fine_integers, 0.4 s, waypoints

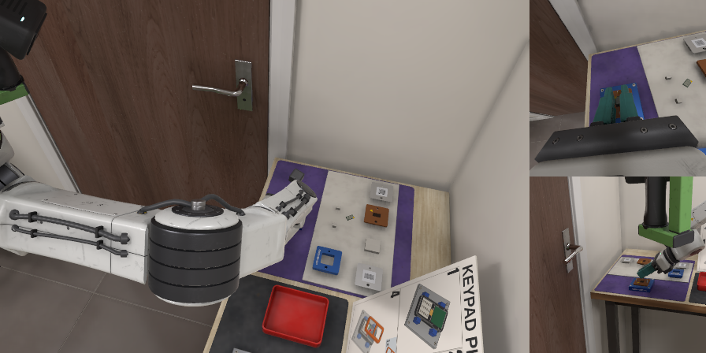R 853 -107 59, 65 48 -59, 59 -81 -1, 14. Base. Camera 423 -547 829, 41 52 -75, 79 -62 0
85310,-10692,5855,-24492,-7954,-12328,1407,0,0,0

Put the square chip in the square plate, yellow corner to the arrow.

85218,-10714,4439,-24515,-7992,-12318,953,-3,-1,4
